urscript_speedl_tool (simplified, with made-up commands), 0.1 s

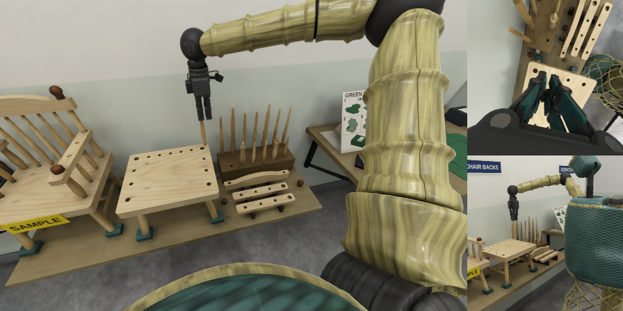R -112 352 610, 1 100 0, 24 0 -97, 9. Base. Head -24 43. Camera 779, 0 68 73, 100 0 0

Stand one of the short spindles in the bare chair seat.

speedl(in_tool([-0.219, 0.026, -0.084, 0.00, 0.00, 0.00]), a=5)
rq_move(255)
set_base([0.000, 0.000, 0.00])
set_head([0.00, 0.00])
